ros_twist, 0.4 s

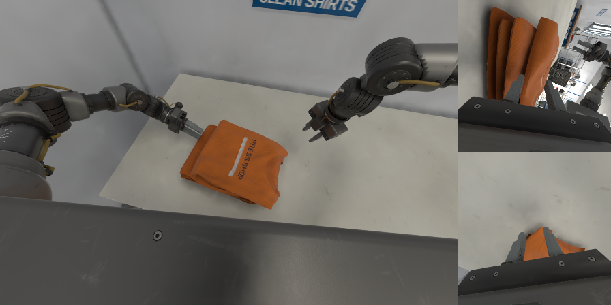R 493 -255 172, 18 10 -98, -87 -45 -21, 36. L 509 168 105, -26 -88 -40, -11 -39 92, 43. Base. Head 5 60. Camera 117 6 645, 50 4 -87, 9 -100 0

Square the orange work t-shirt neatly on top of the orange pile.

right_twist: {linear: {x: 0.000, y: 0.000, z: 0.000}, angular: {x: 0.00, y: 0.00, z: 0.00}}
right_gripper: {position: 0.036}
left_twist: {linear: {x: 0.062, y: -0.030, z: -0.001}, angular: {x: -0.16, y: 0.05, z: -0.01}}
left_gripper: {position: 0.046}
cmd_vel: {linear: {x: 0.000, y: 0.000}, angular: {z: 0.000}}
head: {pan: 0.00, tilt: 0.00}
